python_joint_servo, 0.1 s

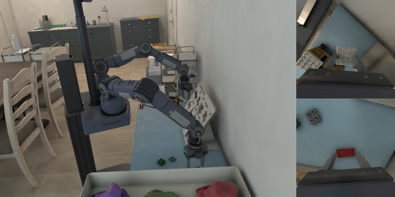R joints 69 57 30 78 -57 45 -101, 379 -571 34, 0 0 -100, 100 -6 0, 66. L joints -7 77 12 51 -40 58 46, 643 55 109, 7 2 -100, 24 -97 0, 57. Torso joints 587. Base. Camera -108 -1428 883, 26 87 -42, 94 -32 -7
right.servo_j([1.205, 1.000, 0.531, 1.363, -0.988, 0.785, -1.770])
right.gripper.move(0.066)
left.servo_j([-0.119, 1.349, 0.206, 0.883, -0.691, 1.019, 0.795])
left.gripper.move(0.057)
torso.move(0.587)
base.move(0.000, 0.000, 0.000)

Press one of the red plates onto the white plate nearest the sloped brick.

left.servo_j([-0.135, 1.276, 0.170, 0.972, -0.658, 1.012, 0.980])
left.gripper.move(0.046)
